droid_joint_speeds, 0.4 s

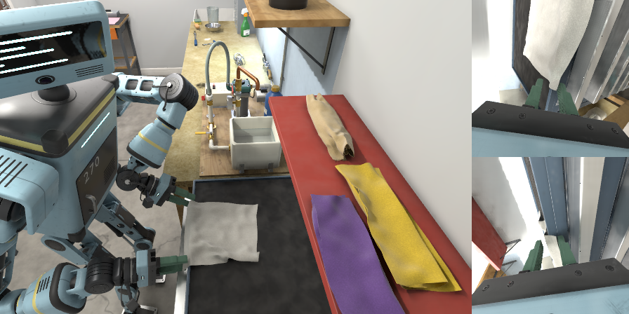R joints -10 28 1 137 -153 29 -90, 410 -248 13, 92 33 -20, -19 -7 -98, 30. L joints 119 -13 -124 120 48 -99 58, 381 -30 20, 84 8 -54, -53 -5 -84, 30. Torso joints 485. Base. Camera 590 -599 746, -6 74 -67, 100 9 0

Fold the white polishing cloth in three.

[0.03, -0.07, 0.07, 0.07, 0.10, 0.13, -0.11, 0.73, 0.05, 0.02, 0.05, 0.03, 0.03, -0.01, -0.03, 0.73, -0.003, 0.000, 0.000, 0.000]
